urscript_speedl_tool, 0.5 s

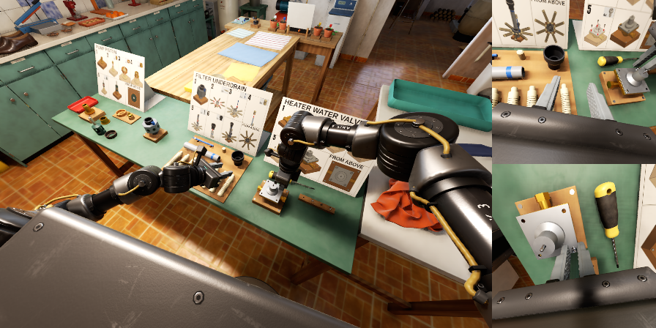R 144 622 381, 0 100 0, 48 0 88, 14. L -82 573 421, 58 57 58, 71 0 -70, 46. Base. Camera 703, 0 79 62, 100 0 0

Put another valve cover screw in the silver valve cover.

speedl(in_tool([-0.114, 0.027, -0.008, 0.00, 0.00, 0.00]), a=5) # right
rq_move(216) # right
speedl(in_tool([0.000, 0.000, 0.000, 0.00, 0.00, 0.00]), a=5) # left
rq_move(149) # left
set_base([0.000, 0.000, 0.000])
